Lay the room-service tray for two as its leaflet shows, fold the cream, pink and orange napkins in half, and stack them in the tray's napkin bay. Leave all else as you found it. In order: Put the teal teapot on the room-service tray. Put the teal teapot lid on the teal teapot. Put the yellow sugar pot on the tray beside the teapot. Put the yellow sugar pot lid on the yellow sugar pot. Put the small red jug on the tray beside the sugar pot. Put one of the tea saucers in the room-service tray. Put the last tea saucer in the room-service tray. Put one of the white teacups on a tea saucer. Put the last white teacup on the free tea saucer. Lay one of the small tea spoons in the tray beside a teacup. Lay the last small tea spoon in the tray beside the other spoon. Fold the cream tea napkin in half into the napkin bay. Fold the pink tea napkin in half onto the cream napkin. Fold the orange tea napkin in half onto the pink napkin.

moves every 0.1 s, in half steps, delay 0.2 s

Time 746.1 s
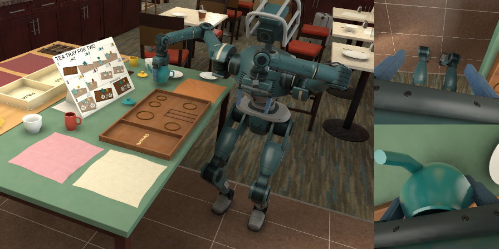C529 R479687718500600500547500588097e540628762 L582656571500600499413501549110e655611562

R491480433500472498500
R491492425500468500500
R489498422500466502500
R489498420500468502500
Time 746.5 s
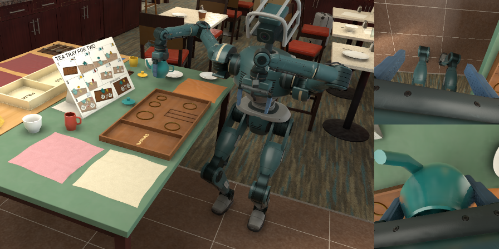C529 R478678708501600501534499594097e532626759 L582656571500600499413501549110e655611562

R489498420500468500500
R489498420498468500500e430522462
R489498422498468500500e431528458
R489496422500468500500
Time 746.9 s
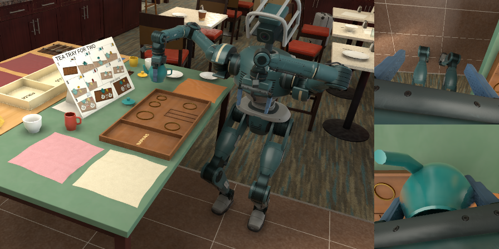C529 R476678691500600501510499600097e518628752 L582656571500600499413501549110e655611562

R489498420500468500500
R491498421500468500500
R489498422500470502500
R489498422498468502500
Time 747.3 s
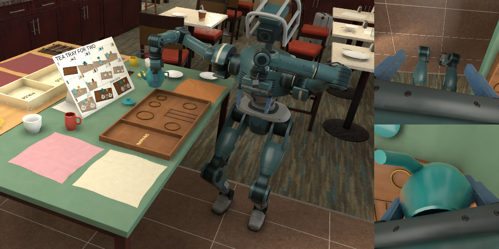C529 R473678671500600501482499598097e499636738 L582656571500600499413501549110e655611562

R491498421498468500500
R491498421500468500500
R489498420500468500500
R489498422500468500500
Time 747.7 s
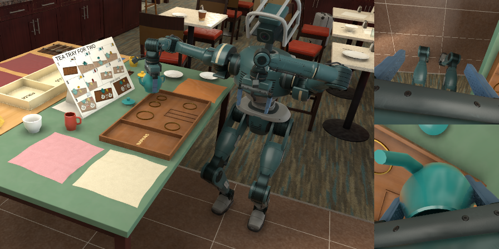C529 R471678656500600500462500592097e490643726 L582656571500600499413501549110e655611562

R489498422500468502500
R491498423500468502500e481514419
R491498423500468500500e487498430
R490500427498468500500e491490433
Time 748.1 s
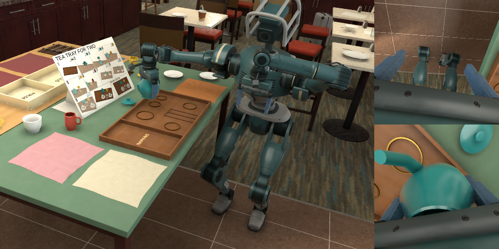C529 R469678638500600501440499580097e483652706 L582656571500600499413501549110e655611562

R492512439498474500500e495490452
R493524454500482502500e498490469
R497534473
R500538490
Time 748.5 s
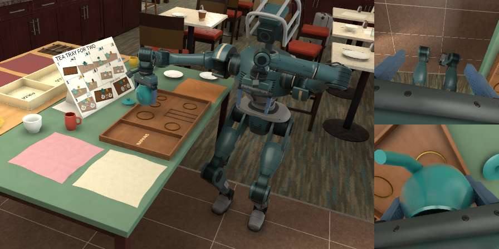C529 R467680623500600501423500564097e481651691 L582656571500600499413501549110e655611562

R500532500
R500518502
hold
R500500500
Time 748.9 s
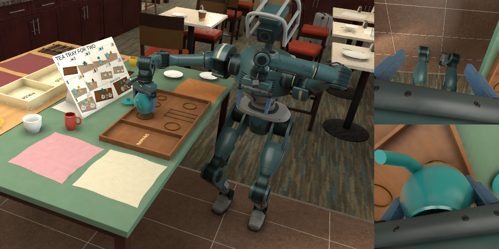C529 R467688619499600501421499561097e481652690 L582656571500600499413501549110e655611562

hold
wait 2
R504500503
R505506503
R506508501
